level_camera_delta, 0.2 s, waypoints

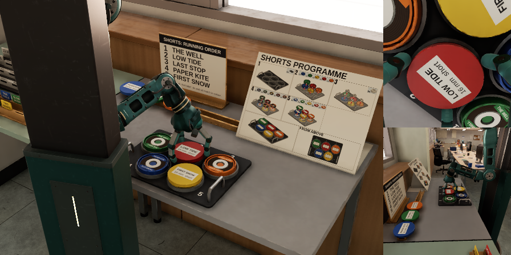R -35 915 1328, 0 100 0, -97 0 23, 107, tips 0 -63 152, 52 30 152, -53 31 152. Base. Camera 954, -1 53 85, 100 2 0

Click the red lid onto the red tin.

R501500501500500500508t500497500i505502500m496503500 B500500500
